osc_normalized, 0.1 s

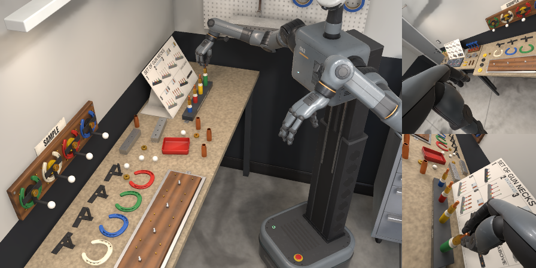R 247 -754 1025, -1 0 -100, 99 14 -1, 2, tips 17 35 124, 24 55 125, 6 52 123, -13 40 66. L 473 380 1430, 0 0 -100, -100 0 0, 96, tips 17 13 122, 29 -106 123, 6 -107 125, -18 -107 121. Base. Camera 1218 1258 2318, -33 -71 -63, -90 44 -3

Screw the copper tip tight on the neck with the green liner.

[0.000, 0.000, 0.000, 0.000, 0.000, 0.000, 1.00, 0.000, 0.000, 0.000, 0.000, 0.000, 0.000, 0.000, 0.000, 0.000, 0.000, 0.000, 0.000, 0.000, 0.000, 0.000, 0.000, 0.000, 0.000, -1.00, 0.000, 0.000, 0.000, 0.000, 0.000, 0.000, 0.000, 0.000, 0.000, 0.000, 0.000, 0.000, 0.000, 0.000, 0.000]
